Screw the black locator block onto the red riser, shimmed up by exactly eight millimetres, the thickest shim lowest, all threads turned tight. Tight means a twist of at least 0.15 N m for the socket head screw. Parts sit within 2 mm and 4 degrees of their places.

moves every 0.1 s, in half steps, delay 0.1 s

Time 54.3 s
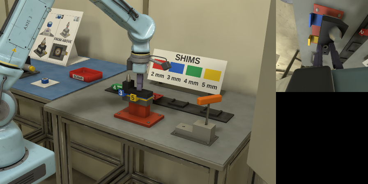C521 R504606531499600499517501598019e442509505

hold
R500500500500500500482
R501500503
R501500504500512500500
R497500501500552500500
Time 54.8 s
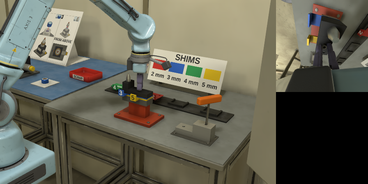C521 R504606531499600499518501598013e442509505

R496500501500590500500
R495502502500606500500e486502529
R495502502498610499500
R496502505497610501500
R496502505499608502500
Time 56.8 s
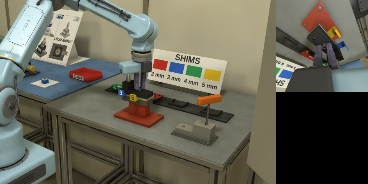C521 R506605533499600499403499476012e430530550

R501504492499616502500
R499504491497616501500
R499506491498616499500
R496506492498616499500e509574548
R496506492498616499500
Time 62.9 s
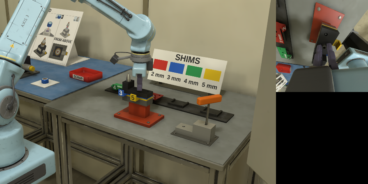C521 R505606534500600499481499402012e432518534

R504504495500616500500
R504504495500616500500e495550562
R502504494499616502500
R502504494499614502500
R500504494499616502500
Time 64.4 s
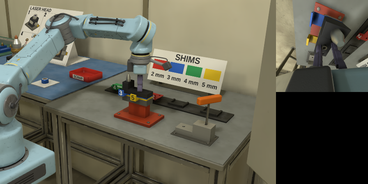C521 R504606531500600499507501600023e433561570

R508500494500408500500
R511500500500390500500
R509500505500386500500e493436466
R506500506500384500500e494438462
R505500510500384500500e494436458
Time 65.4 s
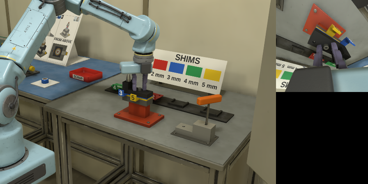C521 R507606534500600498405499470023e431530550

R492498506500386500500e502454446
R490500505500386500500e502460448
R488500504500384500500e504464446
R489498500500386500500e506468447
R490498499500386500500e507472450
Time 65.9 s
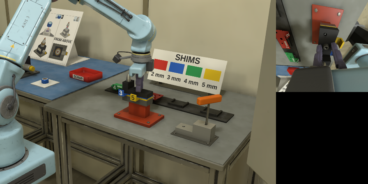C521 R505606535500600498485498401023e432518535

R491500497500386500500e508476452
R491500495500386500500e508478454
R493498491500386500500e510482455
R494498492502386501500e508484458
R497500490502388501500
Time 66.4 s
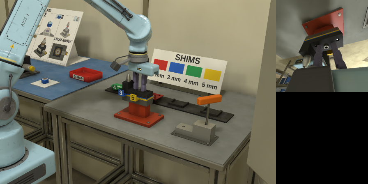C521 R502606534499600498582499443023e434512521

R500500489500388500495
R501500490500392500500
R505500493500394500500
R506500494500400500500
R506500496502424501500
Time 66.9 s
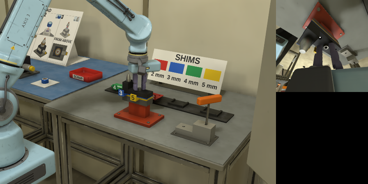C521 R503606532499600498585502552018e439509510

R503500497502464501500
hold
hold
R502498501500500500482
R503498503500508500500
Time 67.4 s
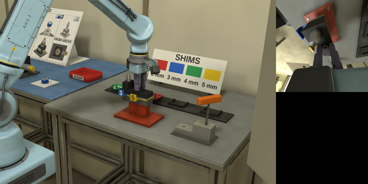C521 R503606531499600498570502572018e440509509

R501500504500544500500
R497500503500582500500e487502525
R496500505500602500500
R498500506498610499500
R498500506498612499500
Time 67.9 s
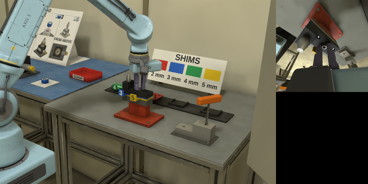C521 R503606532499600499596501527012e438510513

R501500504500614500500
R502500505500616500500e487514542
R503500503497616501500
R503500503497616501500
R504500501500616500500
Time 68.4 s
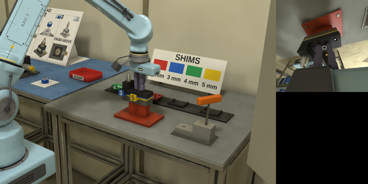C521 R503606534499600499568500427012e434513523

R504500499500616500500e490524552
R504500499497614501500
R505502498497616501500
R506502496499614502500
R504502495499612502500e495542557
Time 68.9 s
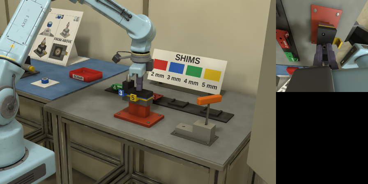C521 R505606534500600499455499411012e431521539

R504502495497600501500
R501502496497562501500
R501502498500522500500
hold
hold
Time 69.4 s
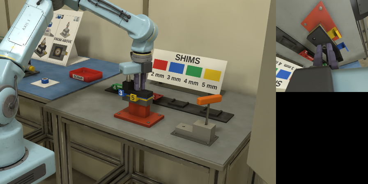C521 R506606534499600498412499452012e430527547

R501502498500500500511
hold
hold
hold
R498494499
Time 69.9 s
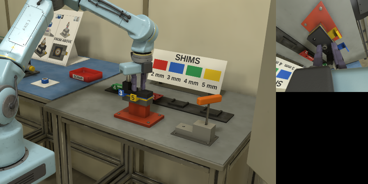C521 R506606534500600499412499452023e430527547

R502482501
R510468495501496498511
R528456480503488492500
R548454466506474483500
R563460454506458472500
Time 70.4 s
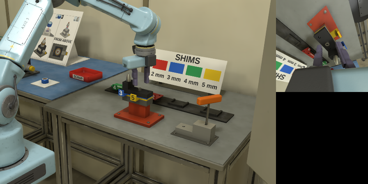C521 R512597530506600501418505444034e432522541

R570466451502446465500
R568474452496440464500
R565478453490434469500e523480447
R565480453483430477500
R562484452477432488500
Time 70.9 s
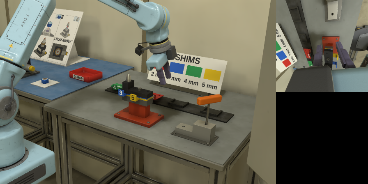C521 R529591518528596508461519410034e437516528

R558484450474430501500
R556488450476432515500
R558490450481436525500
R557494448485444531500
R557498446491456531500
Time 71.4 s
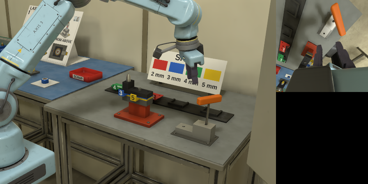C521 R547587503510600502527499404034e461524513

R548504455498470525500
R534514470499484515500
R519518483501494504500
R506512496502498501500
hold
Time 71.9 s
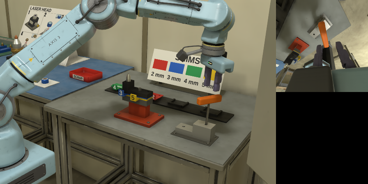C521 R555590496497600501541503409034e475535505

hold
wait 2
R502512505497500501500
R506528508
R504538508
R501540503
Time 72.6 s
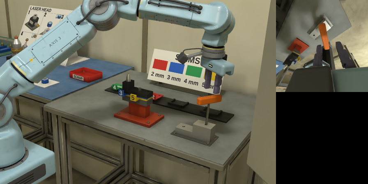C521 R555594497496600500541502409034e476537506

R499536502
R500530500e504510514
R499522497e502508511
R501516496e503504503
hold
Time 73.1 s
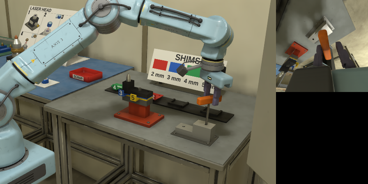C521 R555602497496600500541502409034e477538508

hold
R500502500
R500500500497500501466
R500500500
R500500500500500500500
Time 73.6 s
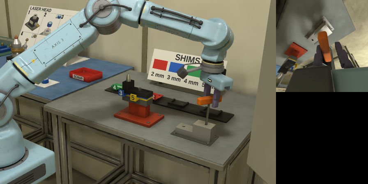C521 R555603496496600499541501409028e477539509

hold
hold
hold
hold
hold
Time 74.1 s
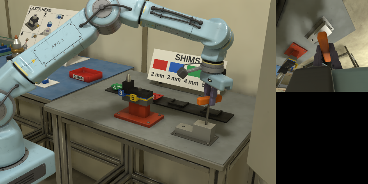C521 R555603496496600500541501409017e477539509

R499494502
R499486502
R500474500
R500462500
R500444500
R497430503
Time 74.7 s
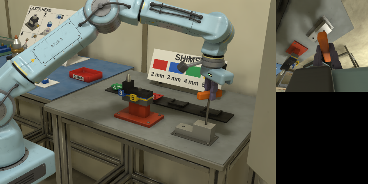C521 R555597497496600499541501409017e477537508

R477428517502496501500
R453436536500492500500
R426446559498484499500
R407456571498476499500
R399462577499470497500e398432532
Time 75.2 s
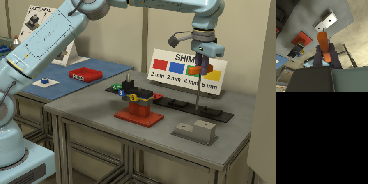C521 R543579506496600499549501413017e460522511

R399468577499466497500e398440524
R401474577498466499500
R399476577498468499500
R403484572498476499500
R413492565497484501500
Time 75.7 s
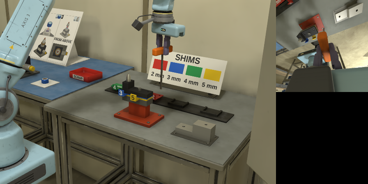C521 R515571527499600497573499431017e433508513

R438506548497490501500
R468516525
R488514511
hold
hold
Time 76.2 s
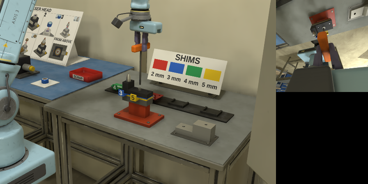C521 R503573536499600496577498436017e427506512

hold
R499506496
R500512494
R500512494
R501510498
R500508500
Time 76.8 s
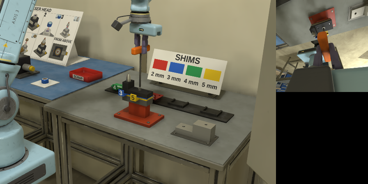C521 R503575535499600496577498436017e427506512

R500506500500502500500
R500504500500510500500
R502506501500522500500
R504506501500536500500
R503506503500548500500
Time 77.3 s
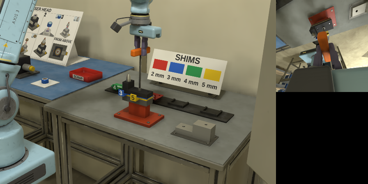C521 R503576535499600496571498430017e428506513

R503508503500552500500
R504508501500552500500e498508523
R504508501500540500500
R502508501498528499500
R500500500500494500500
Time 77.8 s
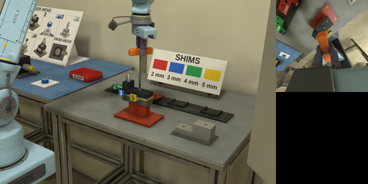C521 R504576535498600497535498406017e427507517

hold
hold
hold
hold
R500498500500492500500
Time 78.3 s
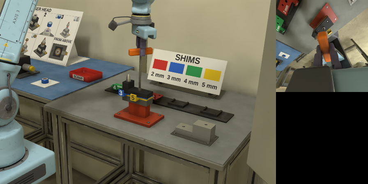C521 R504576535498600497539498408017e427507517

R500498500500488500500
R500494500500496500500
R500488500500506500500
R500480500
R503476497
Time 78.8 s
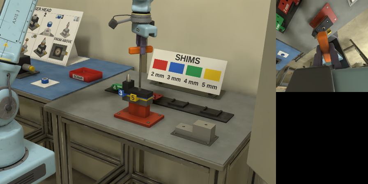C521 R504574535498600497541498409017e427507516

R521472484
R541474468
R570492446
R593514429
R605528418501500498500
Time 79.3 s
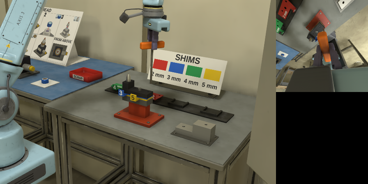C521 R516569526498600497541498409017e434509516

R606532416
R604536416
R603542418
R592546424e593566471
R580548437501498498500
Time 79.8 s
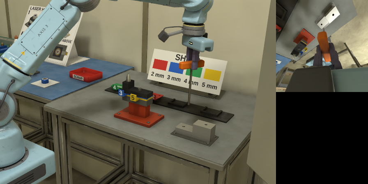C521 R544579504498600497541498409017e461523511

R553542459
R527532478
R511516493
R503506499
hold
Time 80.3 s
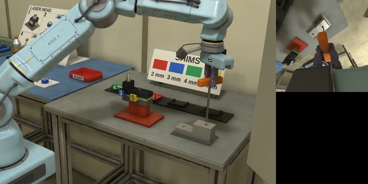C521 R555588496498600497542498409017e474534506

hold
hold
R501502504500502500500
R500504506
R500508506
R499510502
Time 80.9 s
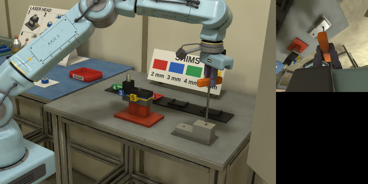C521 R554589497498600497541498409017e474534507

R499510502
R499510502
R500510500
R500510500
R500510500
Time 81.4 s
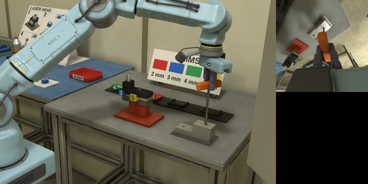C521 R554591497498600497542498409017e474534507

R500512500
R500512500
R500510500
R500510500
R500510500
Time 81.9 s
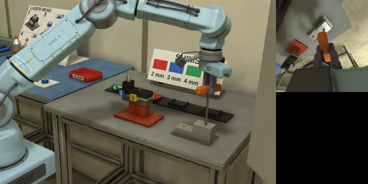C521 R554595497498600497542498409017e474535508

R500510500
R500510500
R500512500
R500512500
R500510500
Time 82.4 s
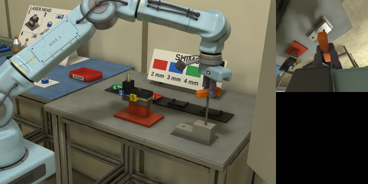C521 R554598497498600497541498409017e475535508

R500510500
R500510500
R500510500
R500512500
R500512500
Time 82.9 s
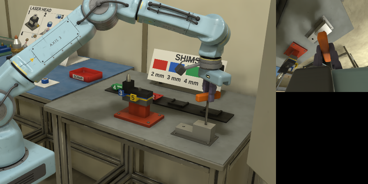C521 R554600497498600497542498409017e475536509

R500510500
R500508500
hold
hold
R500504500500500500513
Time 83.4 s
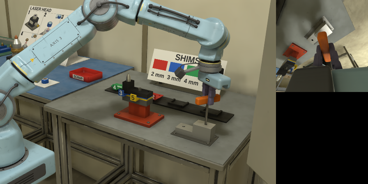C521 R554603497498600497542498409017e475537509

hold
hold
hold
hold
hold
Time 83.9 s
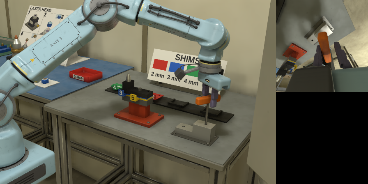C521 R554603497498600497542498409030e475537509

R500492500
R499480504
R494460506
R488438509501500496500
R476424513503500486540e450448510
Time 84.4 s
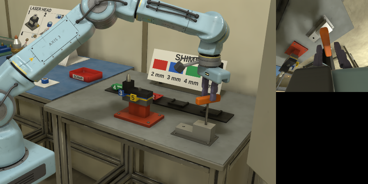C521 R554597498499600497542498409030e474535509

R459424521506500472540
R444426531507500462540
R438430531508500460535
R443444529507500468500
R456468523504500482500
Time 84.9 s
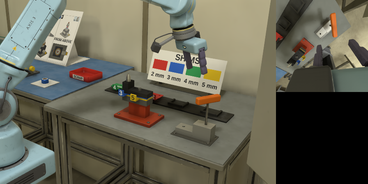C521 R539576505530595504540492409072e444511509

R474488514500500494500
hold
R497500501500500500500
R501500498
hold
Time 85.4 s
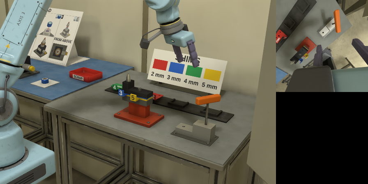C521 R536574507533594505540491409072e439508509

hold
hold
hold
hold
hold
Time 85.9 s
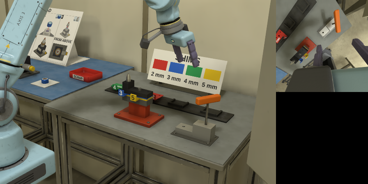C521 R536574507533594505540491409072e439508509

hold
hold
hold
hold
hold
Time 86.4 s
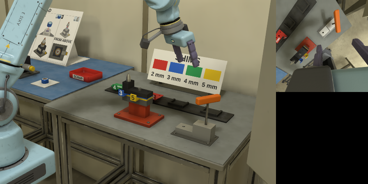C521 R536574507533594505540491409072e439508509

done
